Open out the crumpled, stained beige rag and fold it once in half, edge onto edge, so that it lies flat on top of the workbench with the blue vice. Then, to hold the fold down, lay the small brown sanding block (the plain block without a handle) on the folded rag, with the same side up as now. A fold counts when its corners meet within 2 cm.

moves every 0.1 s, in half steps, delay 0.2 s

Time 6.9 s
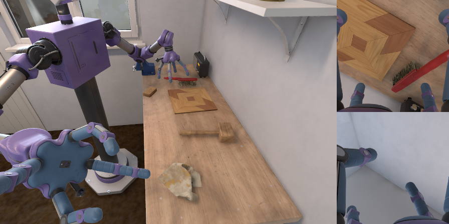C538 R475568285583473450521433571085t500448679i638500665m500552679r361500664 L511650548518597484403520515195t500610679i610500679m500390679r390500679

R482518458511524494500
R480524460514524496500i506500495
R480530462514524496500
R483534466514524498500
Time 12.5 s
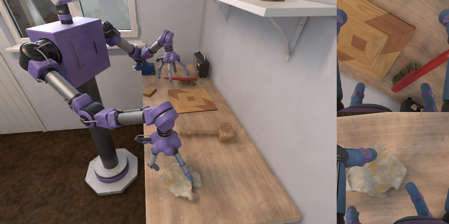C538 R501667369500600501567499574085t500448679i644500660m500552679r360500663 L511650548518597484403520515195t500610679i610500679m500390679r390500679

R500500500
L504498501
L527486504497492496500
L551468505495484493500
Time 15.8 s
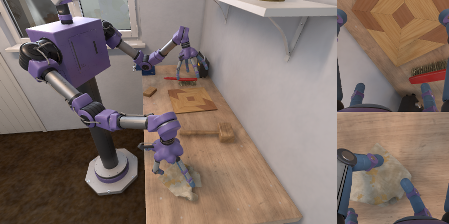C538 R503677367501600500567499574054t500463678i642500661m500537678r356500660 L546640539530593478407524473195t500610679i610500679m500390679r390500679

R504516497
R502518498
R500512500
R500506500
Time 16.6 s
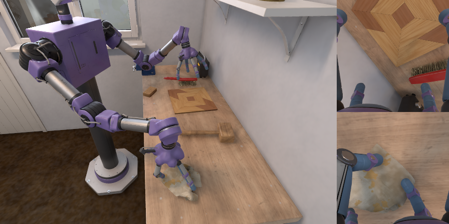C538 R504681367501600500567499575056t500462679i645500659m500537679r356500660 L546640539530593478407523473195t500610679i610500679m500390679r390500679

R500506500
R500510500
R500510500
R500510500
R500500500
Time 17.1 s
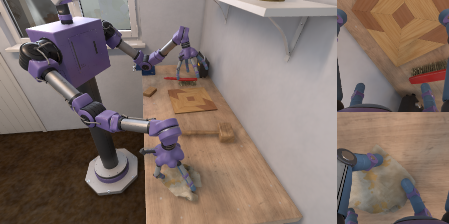C538 R504683367501600500567499575056t500462679i645500659m500537679r356500660 L546640539530593478407523473195t500610679i610500679m500390679r390500679

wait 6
R500502500
R500506500
R500508502
R500510502
R500500500t500500501
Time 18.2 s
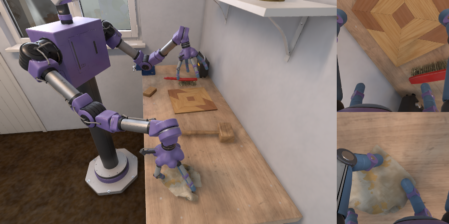C538 R504683367501600500567500575055t500462678i645500659m500537679r356500660 L546640539530593478407524473195t500610679i610500679m500390679r390500679

hold
hold
hold
hold
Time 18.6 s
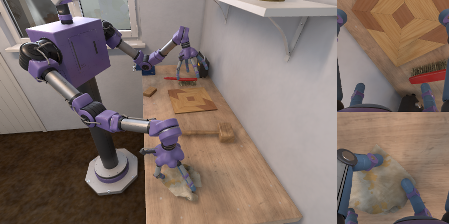C538 R504683367500600500567500575055t500463679i645500659m500538679r356500660 L546640539530593478407523473195t500610679i610500679m500390679r390500679

hold
Rt500499500
R500506502
R500510502
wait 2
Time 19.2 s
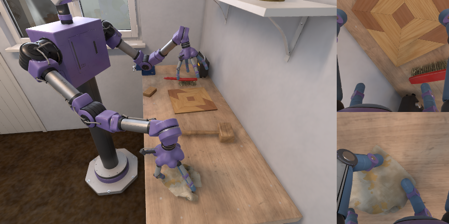C538 R504683367501600500567500575055t500463679i645500659m500537679r356500660 L546640539530593478407524473195t500610679i610500679m500390679r390500679

R491510509500512500500
R485510518500526500500
R479510525502532500500
R478510528502536502500m501501501
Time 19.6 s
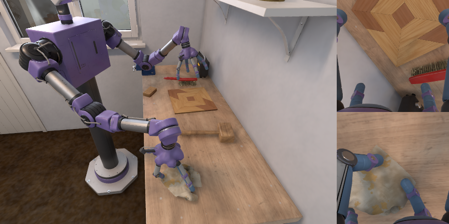C538 R503683368501600499573500568054t500463679i645500659m499537678r356500660 L546640539530593478407523473195t500610679i610500679m500390679r390500679

R478510530502538502500t500498501m501502501
R478508531502536502500t500497501
R478508530502536502500
R479510525502538500500t500497501m502502502
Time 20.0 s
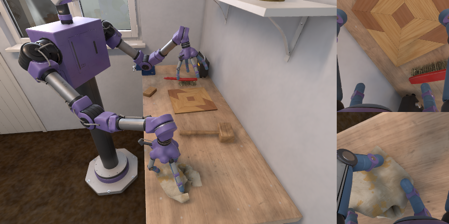C538 R498683374500600499588500547054t500463678i645500659m499537678r356500660 L546640539530593478407523473195t500610679i610500679m500390679r390500679

R485510520502538500500m502502502
R489510520502536502500
R490510518502536502500t500497501m502502501
R490510518502538502500
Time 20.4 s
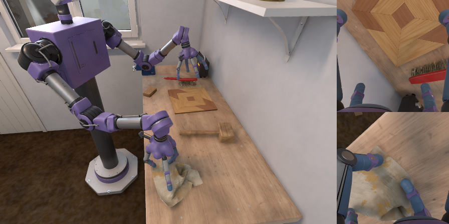C538 R496683378501600499598499521055t500462679i645500659m499537679r356500660 L546640539530593478407523473195t500610679i610500679m500390679r390500679

R490510518502538502500
R490510518500536502500t500498501
R490510516500536502500
R490510516502538502500
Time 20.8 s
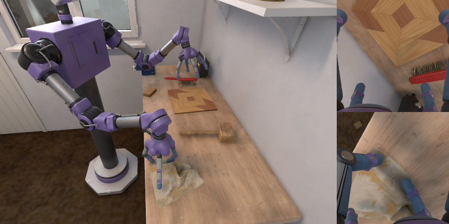C538 R494683381501600499600499494057t500462679i645500659m500538679r356500660 L546640539530593478407523473195t500610679i610500679m500390679r390500679

R490510516502538502500
R490510518500536502500
R490510518500536502500
R492510515502536502500
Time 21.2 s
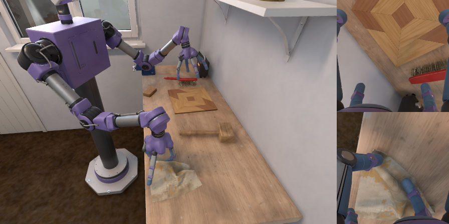C538 R492683384501600499595499467057t500462679i645500659m501539679r356500660 L546640539530593478407523473195t500610679i610500679m500390679r390500679

R492510513502538502500m499500500
R494510511502538502500
R494510511500538502500
R495510509500538502500m498500500
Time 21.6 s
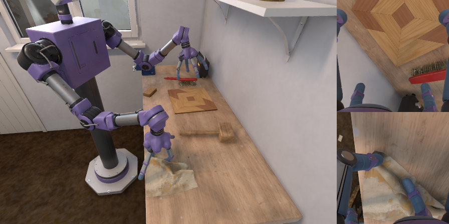C538 R491683387501600500582499443056t500462679i645500659m502538679r356500660 L546640539530593478407523473195t500610679i610500679m500390679r390500679

R495510509500536500500t500498502
R495510507500536500500
R493510509500538500500m498501501
R495510509500538500500t500496502
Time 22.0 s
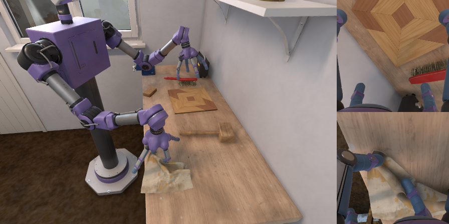C538 R490683388500600500564500423054t500464679i645500659m500538679r356500660 L546640539530593478407524473195t500610679i610500679m500390679r390500679

R495510509500538500500t500495502
R493510509500538500500t500494502
R493510509502538500500
R491510507502538500500
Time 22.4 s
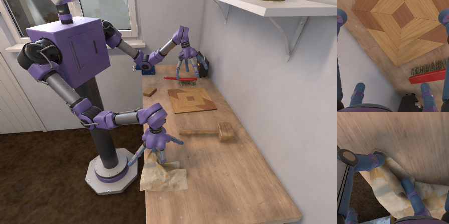C538 R490683389500600500541499409054t500464679i645500659m500538679r356500660 L546640539530593478407523473195t500610679i610500679m500390679r390500679

R484510504500534500500t500494502
R476510502500530500500
R465510499498518498500
R457510496497506496500
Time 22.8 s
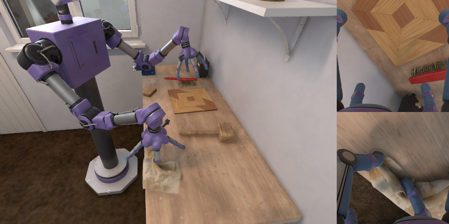C538 R487683390501600500517500402055t500462679i645500659m500537679r356500660 L546640539530593478407523473195t500610679i610500679m500390679r390500679

R467510497
hold
hold
Rt500496501
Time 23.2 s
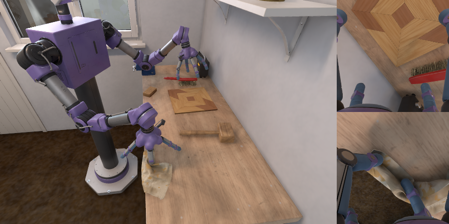C538 R482683390504600500514499401057t500462679i645500659m499538679r356500660 L546640539530593478407523473195t500610679i610500679m500390679r390500679

hold
Rm500501500
hold
hold
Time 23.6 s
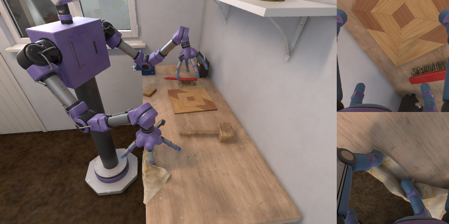C538 R482683390504600500514499401057t500461679i645500659m500538679r356500660 L546640539530593478407523473195t500610679i610500679m500390679r390500679

hold
Rm500501500
Rt500497502
hold
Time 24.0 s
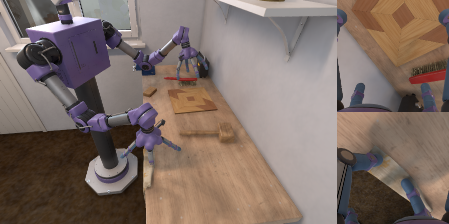C538 R482683390503600500514499401057t500461679i645500659m500538679r356500660 L546640539530593478407524473195t500610679i610500679m500390679r390500679

hold
Rt500497502
hold
Rm501500501
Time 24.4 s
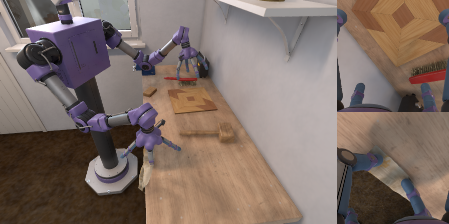C538 R482683390503600500514500401057t500462679i645500659m500538679r356500660 L546640539530593478407524473195t500610679i610500679m500390679r390500679

Rt500497501m501500500
hold
hold
Rt500498501
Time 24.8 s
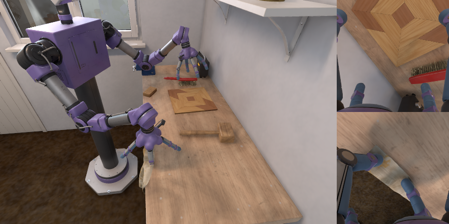C538 R482683390503600500514500401057t500462679i645500659m500538679r356500660 L546640539530593478407523473195t500610679i610500679m500390679r390500679

hold
hold
hold
hold
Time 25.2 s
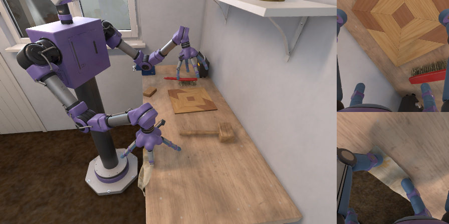C538 R482683390503600500514500401057t500462679i645500659m500538679r356500660 L546640539530593478407523473195t500610679i610500679m500390679r390500679

hold
Rm500500501
hold
hold
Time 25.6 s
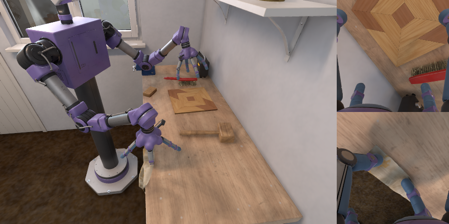C538 R482683390503600500514500401057t500462679i645500659m500538679r356500660 L546640539530593478407523473195t500610679i610500679m500390679r390500679

Rt500499501
hold
hold
hold
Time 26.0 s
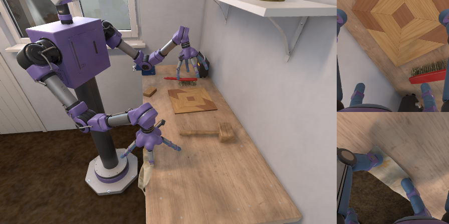C538 R482683390503600500514499401056t500462679i645500659m500538679r356500660 L546640539530593478407524473195t500610679i610500679m500390679r390500679

hold
R513510508
R531510516498500502500
R546510524
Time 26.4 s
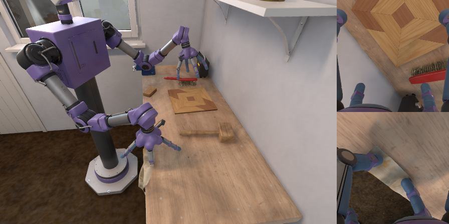C538 R483683390503600500514499401055t500463679i645500659m499537679r356500660 L546640539530593478407524473195t500610679i610500679m500390679r390500679

R552510527
R555510530500500502500m502501500
R557510530t500496502
R557510528m503502500
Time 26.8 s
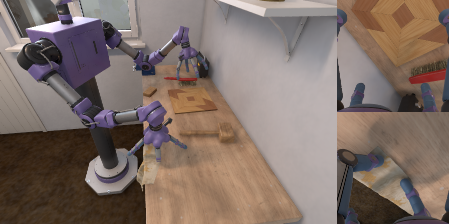C538 R493683395501600500514500401053t500464678i645500659m498536679r356500660 L546640539530593478407524473195t500610679i610500679m500390679r390500679

R555508528m503503501
R555508528500500500500t500495502
R555510528t500495502
R548510525t500495502
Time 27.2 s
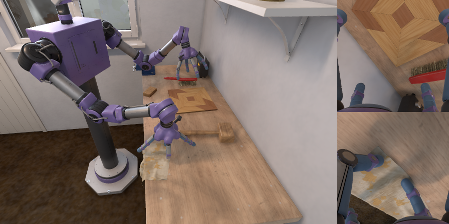C538 R505683400500600500514500401054t500464679i645500659m500537678r356500660 L546640539530593478407524473195t500610679i610500679m500390679r390500679

R539510520500500500500
R524510513m501502501
R509510507t500495501
hold
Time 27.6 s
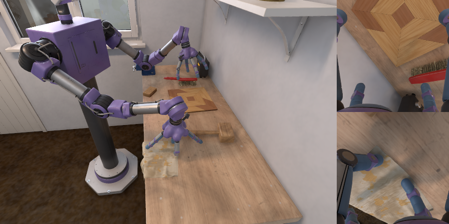C538 R513683404499600501514501401056t500462679i645500659m500538678r356500660 L546640539530593478407524473195t500610679i610500679m500390679r390500679

hold
hold
Rt500497501
Rm501502502
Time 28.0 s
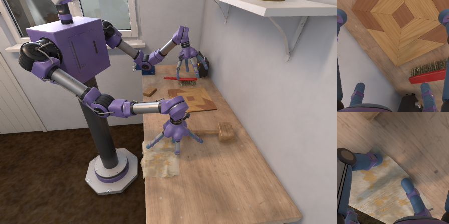C538 R513683404500600500514500401057t500461679i645500659m500538678r356500660 L546640539530593478407524473195t500610679i610500679m500390679r390500679

hold
hold
Rt500498501
Rm501503501
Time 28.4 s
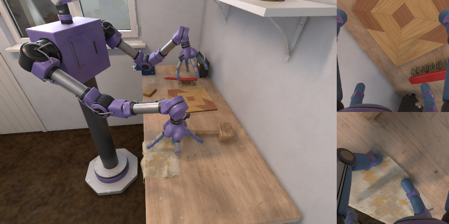C538 R513683404500600500514500401057t500461679i645500659m500537679r356500660 L546640539530593478407524473195t500610679i610500679m500390679r390500679

Rt500499501
hold
R498508502t500493501m501508501
R500498498t500479501m501522501
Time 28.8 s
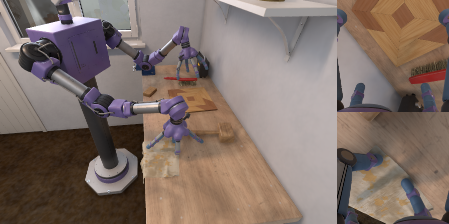C538 R513683404500600500514500401057t500462679i645500659m500538679r356500660 L546640539530593478407524473195t500610679i610500679m500390679r390500679

R499484494t500463499m501538499
R500470486500502500500t500452497m500550497
R501466480t500463498m500539498
R500468472500504500500t500478500
